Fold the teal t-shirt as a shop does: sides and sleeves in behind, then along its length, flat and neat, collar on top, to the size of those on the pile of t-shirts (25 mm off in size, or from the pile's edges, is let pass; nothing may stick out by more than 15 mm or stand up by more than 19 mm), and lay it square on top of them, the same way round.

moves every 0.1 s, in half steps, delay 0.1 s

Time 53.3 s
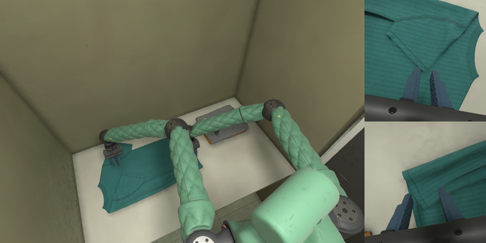C552 R509830428512596473409500459044e615717432 L389822411519588457409500459018e489717403

R502542495522500511500
R503542494519500510500
R504540495518500508500
R504538495516500507500
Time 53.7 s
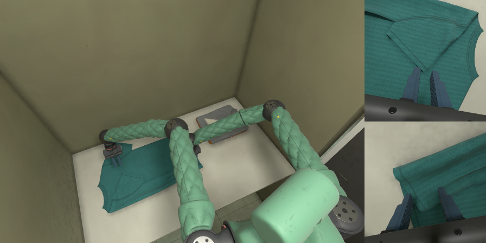C552 R509839427505599489409500459044e615717432 L389822411519588457409500459018e489717403

R503536496515500506500
R503530496512500505500
R503520496
R503510496e491518496
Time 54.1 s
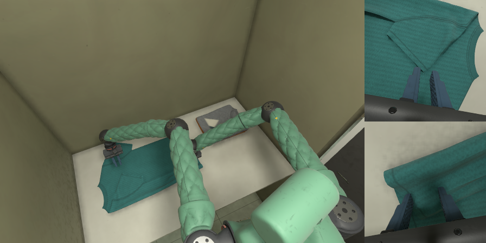C552 R510847426501600499409501459044e613720432 L389822411519588457409500459018e489717403

R502504499e494514497
R502502499e494516497
Re496516497
hold
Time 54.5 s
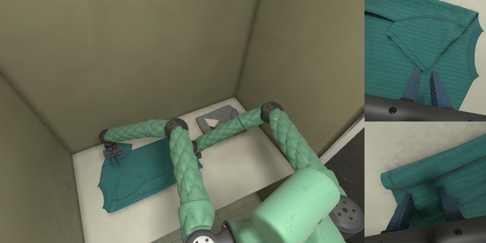C552 R509850426500600500409500459044e613721432 L389822411519588457409500459018e489717403

hold
hold
R503498496
R503500494
R505500493
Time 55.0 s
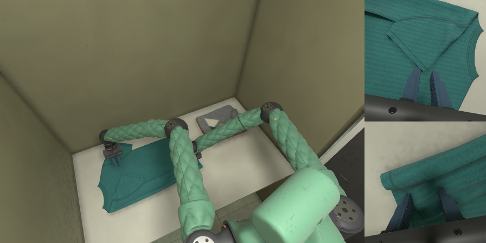C552 R509850426500600500409500459044e613720432 L389822411519588457409500459018e489717403

R506498490
R509498488
R508500486
R510500485
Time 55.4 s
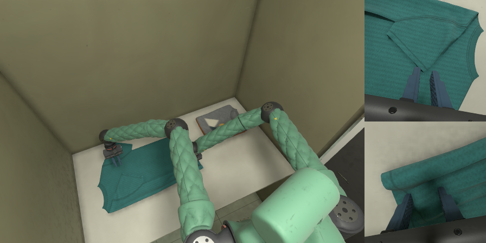C552 R510850424500600500409500459044e613720432 L389822411519588457409500459018e489717403

R512498484
R514498483
R513500482
R514500479
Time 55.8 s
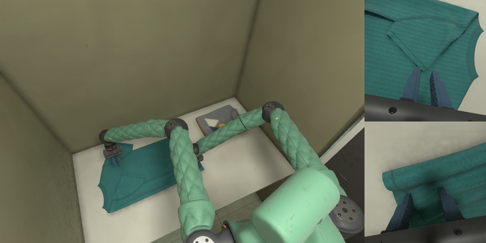C552 R512850421500600500409500459044e614720432 L389822411519588457409500459018e489717403

R515498478
R517498477
R517500477
R514500483
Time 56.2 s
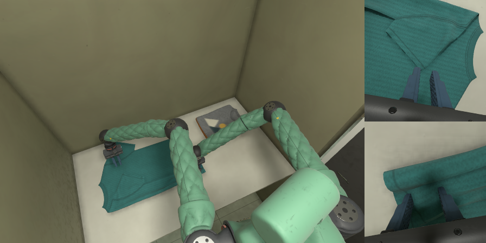C552 R515850417500600500409500459044e616719432 L389822411519588457409500459018e489717403

R507498492
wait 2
R502498499500500500540
R501488497498500501540
R501474497497500499540
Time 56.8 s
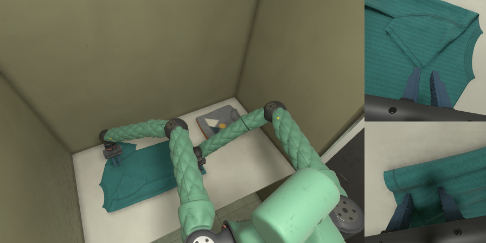C552 R516850416500600500409500459044e617719432 L389822411519588457409500459018e489717403

R501464497496500497540
R498458496495500498520e498486501
R497454495495500498500
R495450496494500497500
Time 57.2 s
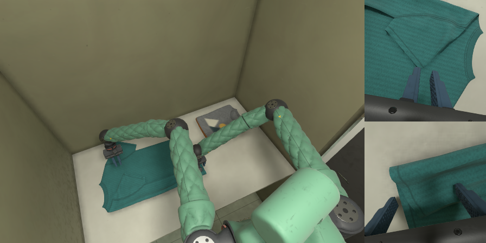C552 R516843416501600497409500459100e618715433 L389822411519588457409500459018e489717403

R493446495493500495500
R490440494491500496500
R487434489491500496500
R484432488491500496500
